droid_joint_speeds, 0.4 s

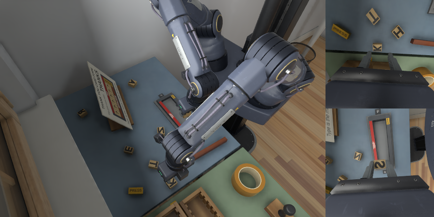R joints -18 52 30 101 -49 74 -3, 370 -3 119, -5 -27 -96, -98 18 0, 33. L joints -19 55 -21 75 -3 55 89, 574 145 84, -1 0 -100, -99 16 1, 48. Torso joints 504. Base. Camera 791 314 849, -40 -43 -81, -74 67 1

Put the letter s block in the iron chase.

[-0.08, 0.27, -0.12, 0.01, -0.16, -0.21, 0.10, 1.00, 0.02, 0.15, -0.03, -0.05, 0.06, -0.11, 0.16, 0.56, 0.000, 0.000, 0.000, 0.000]
